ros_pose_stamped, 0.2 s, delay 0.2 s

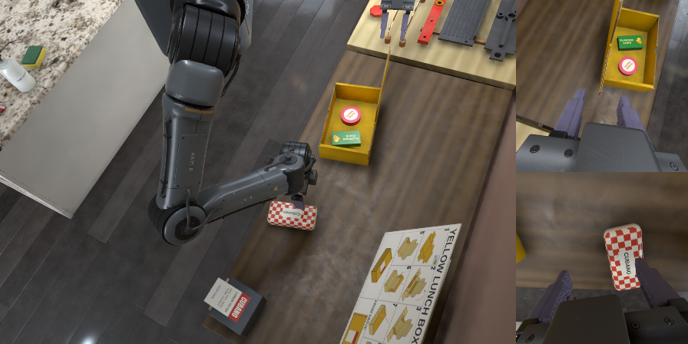R 163 -245 923, 2 -1 -100, -21 -98 0, 92. L 454 214 1043, -13 -59 -80, -97 25 -2, 47. Base. Camera 230 -734 2015, -17 45 -88, 98 3 -17
right_pose: {position: {x: 0.1625, y: -0.2447, z: 0.9228}, orientation: {x: 0.994, y: -0.108, z: 0.011, w: 0.002}}
right_gripper: {position: 0.0921}
left_pose: {position: {x: 0.4544, y: 0.2136, z: 1.0430}, orientation: {x: 0.580, y: -0.751, z: 0.201, w: 0.244}}
left_gripper: {position: 0.0474}
base: {forward: 0.0000, left: 0.0000, turn_left: 0.000}

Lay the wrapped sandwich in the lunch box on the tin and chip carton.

right_pose: {position: {x: 0.0973, y: -0.2829, z: 0.9026}, orientation: {x: 0.992, y: -0.130, z: 0.000, w: 0.000}}
left_pose: {position: {x: 0.4544, y: 0.2138, z: 1.0433}, orientation: {x: 0.580, y: -0.751, z: 0.201, w: 0.244}}
base: {forward: 0.0001, left: 0.0000, turn_left: 0.000}
